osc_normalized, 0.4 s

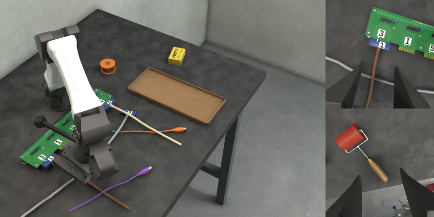R 397 -293 920, 4 4 -100, 3 100 4, 75. L 253 106 868, -45 -2 -89, -8 100 1, 60. Camera 870 -367 1775, -38 60 -71, 84 54 0

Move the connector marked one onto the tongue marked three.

[0.000, 0.000, 0.000, 0.000, 0.000, 0.000, -1.00, 0.115, 0.081, -0.018, 0.071, -0.042, 0.197, -0.61]
